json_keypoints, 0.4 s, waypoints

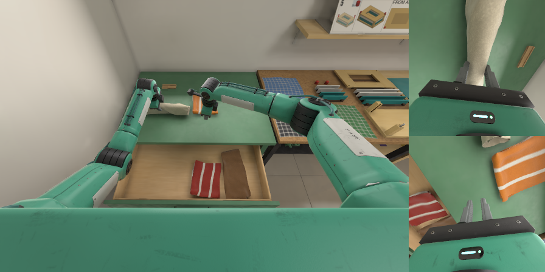R 695 -12 878, 19 6 -98, 96 -20 17, 20. L 799 261 847, 37 -2 -93, 93 -5 37, 37. Base. Head 0 55. Camera 130 1 1504, 57 0 -82, 0 -100 0
{"right": {"points": [672.8, -19.4, 996.0, 675.9, -7.7, 874.9, 714.3, -15.6, 881.7]}, "left": {"points": [755.6, 263.0, 958.9, 825.9, 259.5, 857.7, 773.1, 262.4, 836.9]}, "base": [0.0, 0.0, 0.000], "head": [0.000, 0.961]}

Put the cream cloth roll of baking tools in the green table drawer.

{"right": {"points": [672.7, -19.5, 995.9, 675.8, -7.8, 874.9, 714.3, -15.7, 881.6]}, "left": {"points": [762.5, 263.0, 968.6, 830.2, 259.6, 866.3, 782.8, 262.2, 847.6]}, "base": [-0.2, 0.1, 0.000]}
